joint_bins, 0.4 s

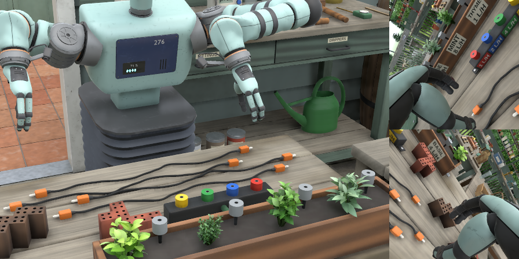R joints 63 116 -36 123 108 -75 57, 473 -397 191, 0 -18 -98, 100 1 -1, 50, tips 13 8 105, 20 71 105, 6 71 105. L joints 113 60 -80 115 103 -109 113, 539 128 152, -1 21 -98, -100 -2 1, 52, tips 13 -7 105, 20 -72 105, 5 -72 105. Torso joints 151. Camera 1627 -474 684, -84 35 -42, 38 92 1

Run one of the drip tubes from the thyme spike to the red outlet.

131 45 119 108 71 77 164 162 128 128 128 128 128 128 128 128 128 106 131 122 119 98 137 110 164 128 128 128 128 128 128 128 128 128 128
